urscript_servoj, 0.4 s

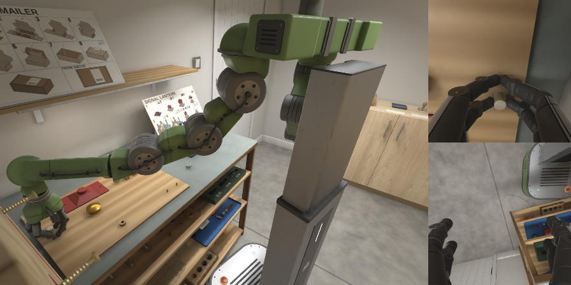R joints 73 -49 79 86 114 155 -49, 164 -462 90, 0 0 -100, 0 100 0, 126, tips 18 -74 147, 18 74 147, -18 74 147, -18 -74 147. L joints 63 39 21 33 149 109 7, 369 717 29, 9 3 -100, -24 97 1, 0, tips 18 7 147, 18 -6 147, -18 -14 146, -18 17 147. Torso joints 755. Base. Camera -328 650 635, 66 -58 -48, -65 -76 3
servoj([1.2658, -0.8584, 1.3744, 1.4992, 1.9873, 2.7030, -0.8495]) # right
rq_move(0) # right
set_thumb([0.018, -0.074, 0.147]) # right
set_index([0.018, 0.074, 0.147]) # right
set_middle([-0.018, 0.074, 0.147]) # right
set_ring([-0.018, -0.074, 0.147]) # right
servoj([1.0910, 0.6822, 0.3727, 0.5732, 2.5979, 1.8976, 0.1156]) # left
rq_move(255) # left
set_thumb([0.018, 0.007, 0.147]) # left
set_index([0.018, -0.006, 0.147]) # left
set_middle([-0.018, -0.014, 0.146]) # left
set_ring([-0.018, 0.017, 0.147]) # left
set_torso([0.755])
set_base([0.000, 0.000, 0.0000])

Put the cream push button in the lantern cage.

servoj([1.2665, -0.8645, 1.3916, 1.4901, 1.9792, 2.7125, -0.8584]) # right
servoj([1.0661, 0.5470, 0.5123, 0.6787, 2.5137, 2.0542, 0.0651]) # left
set_thumb([0.018, 0.003, 0.145]) # left
set_index([0.018, 0.001, 0.145]) # left
set_middle([-0.018, -0.010, 0.145]) # left
set_ring([-0.018, 0.013, 0.145]) # left
set_torso([0.752])
set_base([0.000, 0.000, -0.0001])
